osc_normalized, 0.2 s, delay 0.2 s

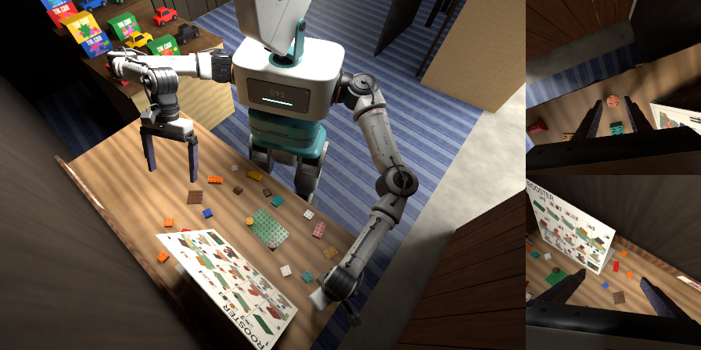R 468 -220 336, 44 2 -90, 4 -100 0, 128. L 595 307 27, 0 0 -100, 82 -57 0, 51. Base. Camera 749 195 938, -50 -22 -84, -34 94 -4

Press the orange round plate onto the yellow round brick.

[0.000, 0.000, 0.000, 0.000, 0.000, 0.000, -1.00, 0.000, -0.001, -0.015, -0.001, 0.002, 0.011, 0.82, 0.000, 0.000, 0.000]
